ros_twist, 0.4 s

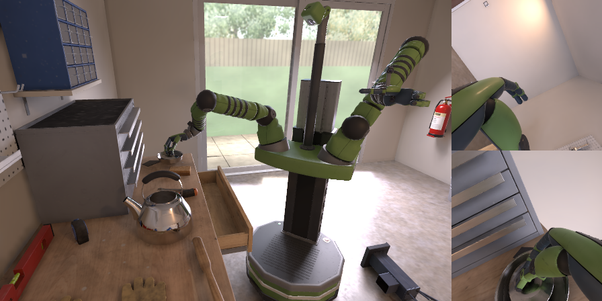R 405 -666 55, 78 25 -57, 30 -95 0, 5, tips 16 28 147, 14 61 144, 7 35 74. L 554 332 484, 92 -38 7, -38 -92 5, 118, tips 15 27 141, 23 -110 144, 6 -110 144. Camera 1408 325 584, -80 -49 -35, -53 85 1

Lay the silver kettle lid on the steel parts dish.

right_twist: {linear: {x: 0.001, y: 0.000, z: -0.015}, angular: {x: 0.00, y: 0.00, z: 0.00}}
right_gripper: {position: 0.000}
right_thumb: {thumb_x: 0.002, thumb_y: -0.035, thumb_z: 0.002}
right_index: {index_x: -0.004, index_y: 0.042, index_z: 0.016}
right_middle: {middle_x: -0.001, middle_y: -0.001, middle_z: 0.005}
left_twist: {linear: {x: 0.000, y: 0.000, z: 0.000}, angular: {x: 0.00, y: 0.00, z: 0.00}}
left_gripper: {position: 0.118}
left_thumb: {thumb_x: 0.000, thumb_y: 0.000, thumb_z: 0.000}
left_index: {index_x: 0.000, index_y: 0.000, index_z: 0.000}
left_middle: {middle_x: 0.000, middle_y: 0.000, middle_z: 0.000}
